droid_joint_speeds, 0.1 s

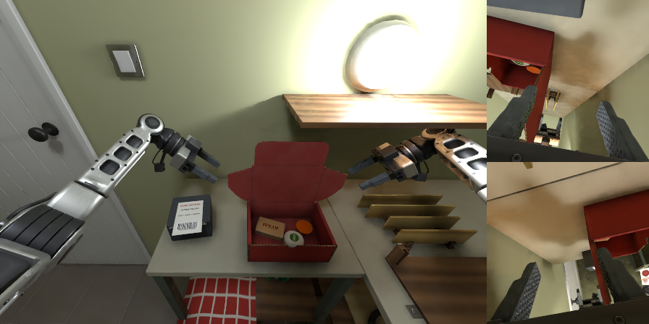R joints 66 48 -45 37 109 -100 -96, 533 -381 948, 8 75 -66, -99 10 0, 64. L joints 62 18 -39 58 90 -88 -66, 567 59 967, -5 -75 -66, 100 -7 0, 67. Torso joints 404. Base. Camera 129 -5 1296, 82 -5 -56, -6 -100 0

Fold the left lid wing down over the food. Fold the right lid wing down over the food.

[0.05, -0.06, -0.02, -0.12, -0.03, -0.02, -0.05, 0.42, 0.02, -0.03, -0.01, -0.08, 0.00, 0.00, -0.04, 0.39, 0.000, -0.155, 0.000, -0.01]
